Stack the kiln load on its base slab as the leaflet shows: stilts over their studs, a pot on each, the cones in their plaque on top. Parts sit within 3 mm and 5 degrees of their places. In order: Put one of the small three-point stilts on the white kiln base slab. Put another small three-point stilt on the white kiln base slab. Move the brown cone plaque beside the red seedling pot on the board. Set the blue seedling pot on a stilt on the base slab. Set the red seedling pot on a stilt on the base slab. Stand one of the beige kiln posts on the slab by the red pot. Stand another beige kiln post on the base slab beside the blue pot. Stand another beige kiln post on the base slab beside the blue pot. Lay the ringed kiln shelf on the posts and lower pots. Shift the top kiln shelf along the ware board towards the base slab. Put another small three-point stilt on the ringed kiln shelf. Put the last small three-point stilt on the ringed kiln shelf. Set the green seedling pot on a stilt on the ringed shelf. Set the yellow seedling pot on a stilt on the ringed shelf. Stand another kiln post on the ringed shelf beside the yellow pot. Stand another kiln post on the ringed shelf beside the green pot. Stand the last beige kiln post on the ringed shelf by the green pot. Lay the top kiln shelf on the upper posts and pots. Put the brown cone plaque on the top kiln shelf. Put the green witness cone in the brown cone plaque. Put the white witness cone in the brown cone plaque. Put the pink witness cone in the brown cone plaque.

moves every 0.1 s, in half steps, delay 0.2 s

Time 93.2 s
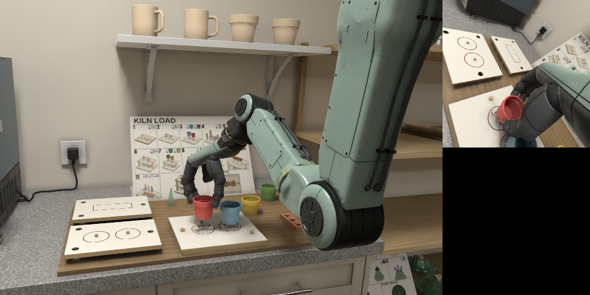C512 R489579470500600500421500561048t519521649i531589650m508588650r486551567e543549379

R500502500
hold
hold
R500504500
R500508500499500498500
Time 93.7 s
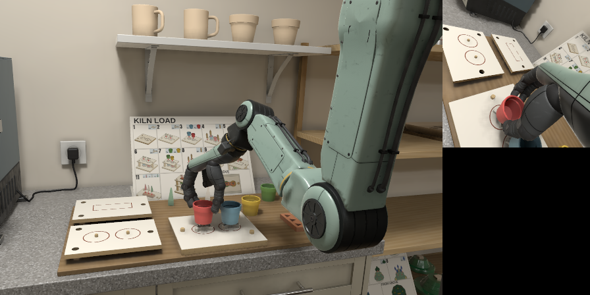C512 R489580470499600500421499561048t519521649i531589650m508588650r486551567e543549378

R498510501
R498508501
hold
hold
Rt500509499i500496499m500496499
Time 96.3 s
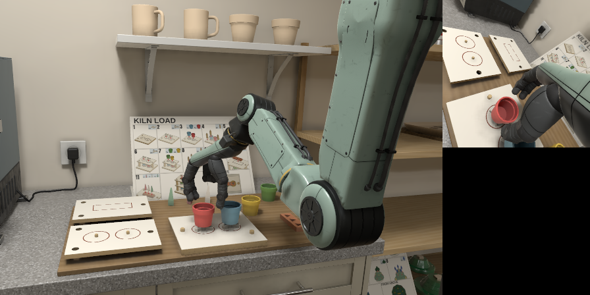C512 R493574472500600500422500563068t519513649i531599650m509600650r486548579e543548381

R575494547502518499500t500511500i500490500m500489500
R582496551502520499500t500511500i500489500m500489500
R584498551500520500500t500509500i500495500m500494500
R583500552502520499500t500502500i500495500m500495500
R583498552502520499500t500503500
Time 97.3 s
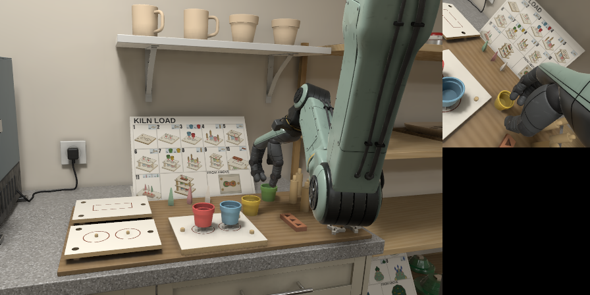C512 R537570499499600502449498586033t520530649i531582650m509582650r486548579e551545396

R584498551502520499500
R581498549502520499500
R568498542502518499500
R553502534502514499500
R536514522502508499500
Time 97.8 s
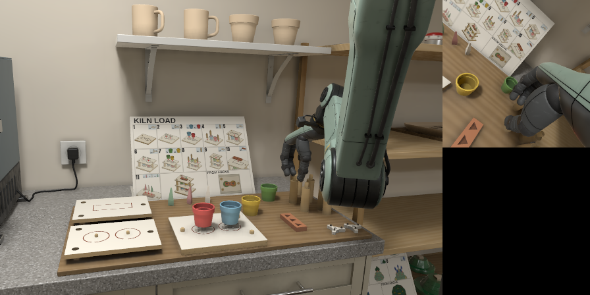C512 R559570514499600502466497594033t520530649i531582650m509583650r486548579e557540407

R519520511502504499500
R506514504
hold
hold
hold
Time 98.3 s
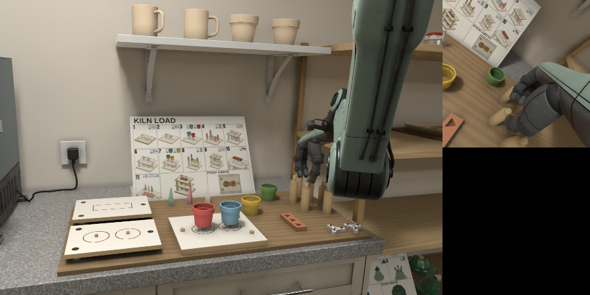C512 R567573518499600503472497596033t520530649i531582650m509583650r486548579e559539409

hold
R500514500500502500500
R500528500
R497536499
R499538498
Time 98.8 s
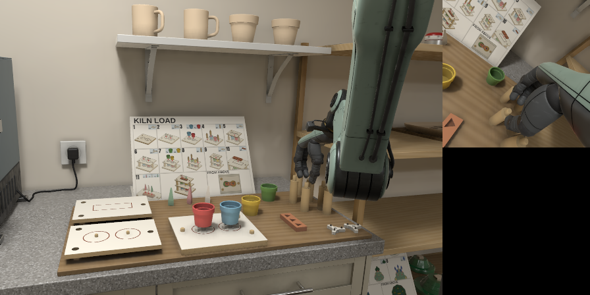C512 R566575518499600503473497596033t520530649i531582650m509583650r486548579e559540408

R500532500501500497500
R500522500
R500510500
hold
hold
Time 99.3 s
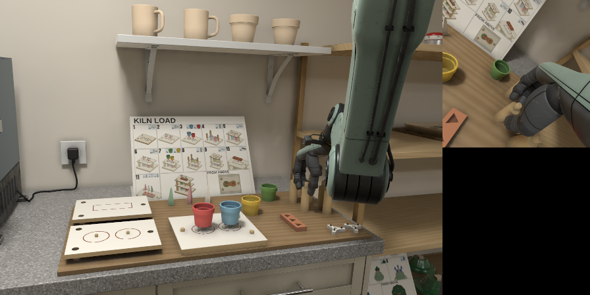C512 R566583518500600503472497596033t520530649i531582650m509583650r486548579e558541406

Rt500502500i500498500m500498500
Rt500505500i500494500m500495500
Rt500505500
Rt500505500i500494500m500495500
Rt500504500i500494500m500495500
Rt500504500i500494500m500495500
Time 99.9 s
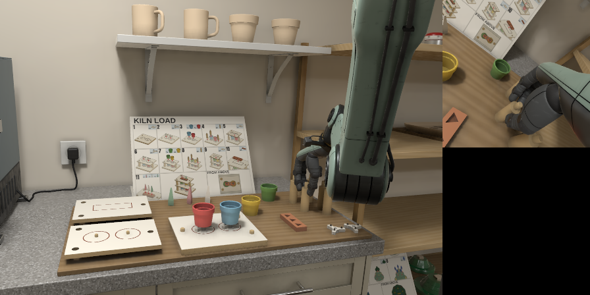C512 R566583518500600503473497596023t520535649i531576650m509577650r486548579e558541406

Rt500499500i500499500m500495500
Rt500504499i499497499m500499499
Rt501510497i499495498m499498498r500500498
Rt501514496i499494498m499497498r500500496
Rt501511497
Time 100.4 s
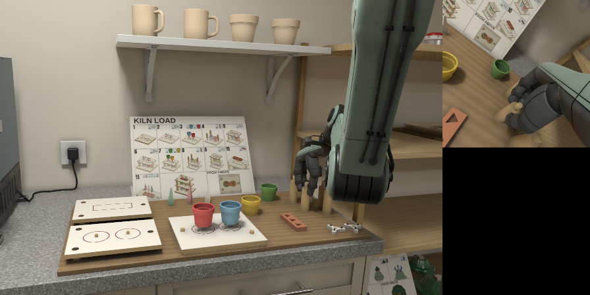C512 R566583518500600503473497596019t519535649i531573650m508574650r486548579e558541406

Rr500500496
Rr500500497
Rr500500497
Rr500501497
R499496498t502510498i499493498m500496499r500501497
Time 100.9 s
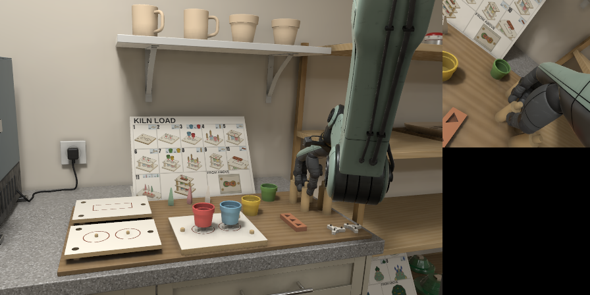C512 R566583518500600503473497596018t519537648i531574650m508574649r487548573e558541406

R499480498r500501497
R497462499t502511497r500501497
R487450493i498493498m500496498
R474446484500498500500r500501498
R455460473500496500500t502513497i498492498m500495498r500502499
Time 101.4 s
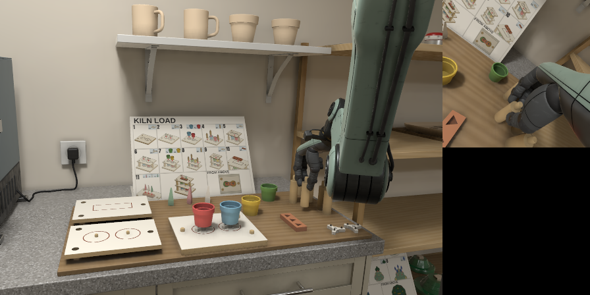C512 R565576517500600503473497596017t519537649i531573650m508574650r486550569e558541407

R437474465498494501500
R424482456498494501500
R417482452500494500500
R414484449501494502500
R414482449499494503500
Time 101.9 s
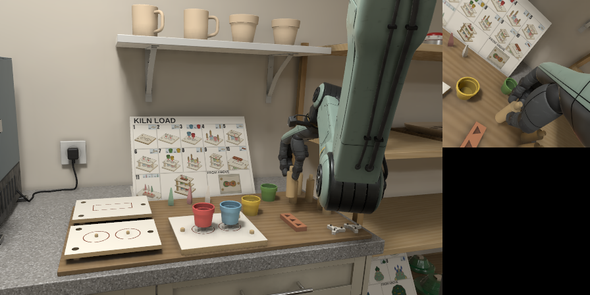C512 R548568507500600504468496595017t519537649i531574651m508574650r486552567e552544399

R414482449498494501500
R415484451498494501500
R413484452498492501500
R415482451498492501500
R415482451501494502500
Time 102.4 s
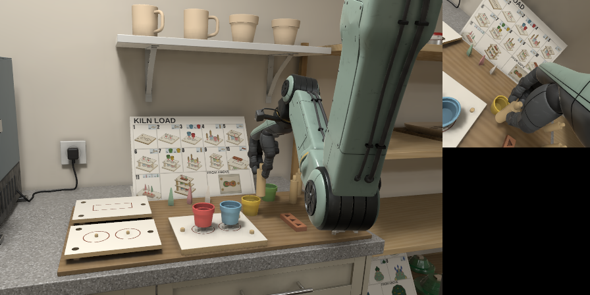C512 R523563493500600504463496593017t519537649i531574651m508574650r486552568e546547389

R414482449501494502500
R415482451498494501500
R415482451498494501500
R415482451498492501500
R417486452498492501500
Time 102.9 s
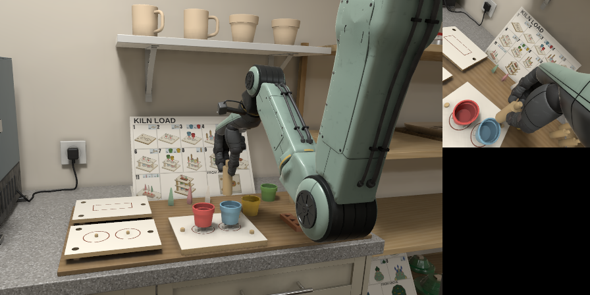C512 R499558479499600504458496591017t519537649i531574651m508574650r486552568e541548383

R422494457501494502500
R430508459501494502500
R445534467
R461558477
R478566488499498503500
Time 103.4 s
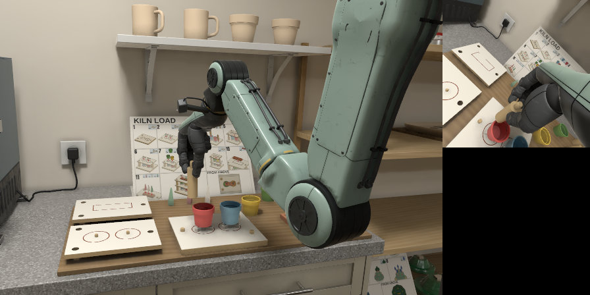C512 R479560468499600505453496588017t519537649i531574651m508574650r486552568e539548380

R494562496
R502552499
R502540499500500500500
R500520500
R500506500
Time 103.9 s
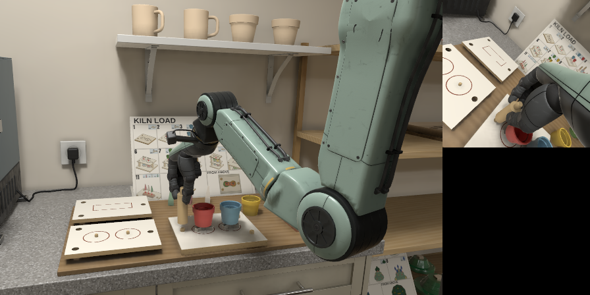C512 R476575466499600504452496588017t519537649i531574651m508574650r486552568e542549374

hold
hold
R503502501499500503500
R504504500500500504500
R504508498499500503500
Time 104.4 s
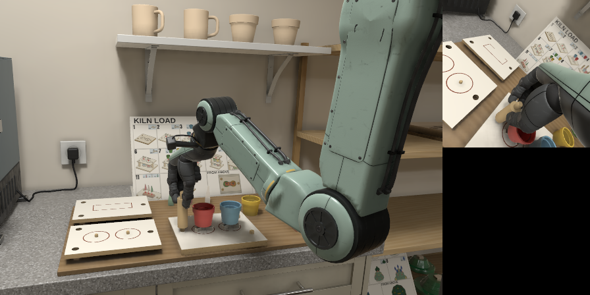C512 R476576466498600504452496588017t519537649i531574651m508574650r486552568e542549373

R500510500
R498510501
R500508500
hold
hold
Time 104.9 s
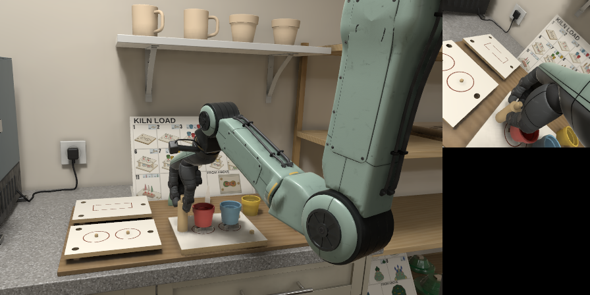C512 R477579466497600503452496588017t519537649i531574651m508574650r486552568e543549372

R500500500i498491497m500496499
hold
Rt501509498i499493498m500497499
Rt500503499i500498499m500499499
Rt500499500i500501500m500501500
hold
Ri500501500m500501500
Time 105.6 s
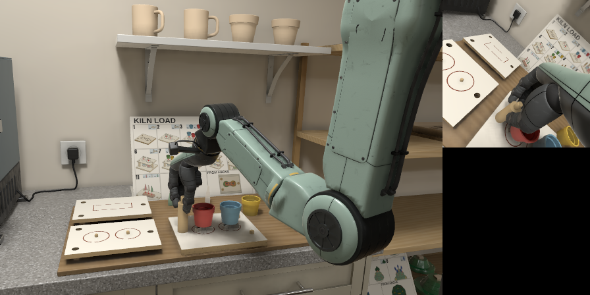C512 R477579466497600503452496588019t519536649i531574650m508574650r486552568e543549372

Rt500499500i500501500m500501500
Rt500497500i500503500m500503500
Rt500493500i500508500m500508500r500498503
Rr500497507
Rt501497500m500504500r500497508
Ri500501499r500498507
Rr500499505
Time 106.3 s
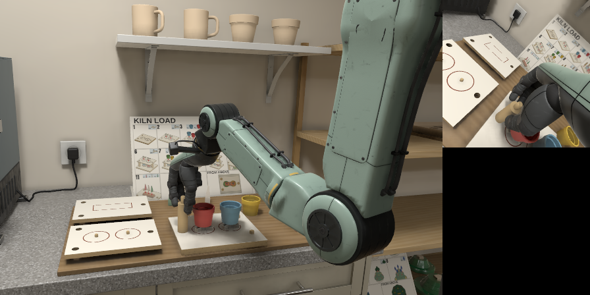C512 R477579466497600503452496588035t519529649i531583651m508583650r487549572e543549372

hold
Rr500500502
hold
hold
R504482503
R511464508t500501500i500499500
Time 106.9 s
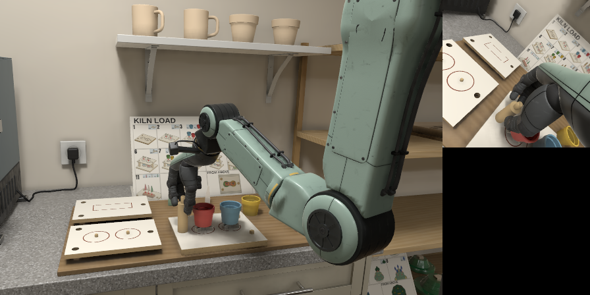C512 R477579466497600503452496588034t520529649i531583650m508583650r487548579e543549372

R527464522500502500500
R543476536500504500500
R559488551500504500500
R570494559499506498500
R576496562499506498500
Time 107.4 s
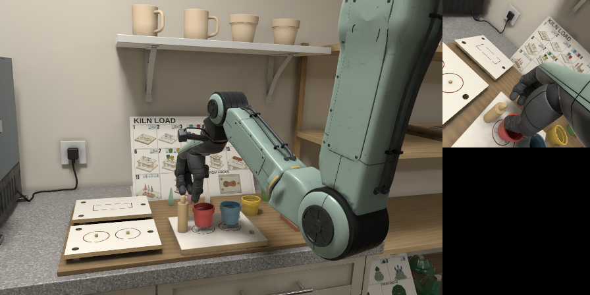C512 R484572472497600504454495589033t520530649i531582650m508582650r487548579e542549376

R577498564500506500500
R578498566502506499500
R578496566501506497500
R578496566501506497500
R580498565501506497500
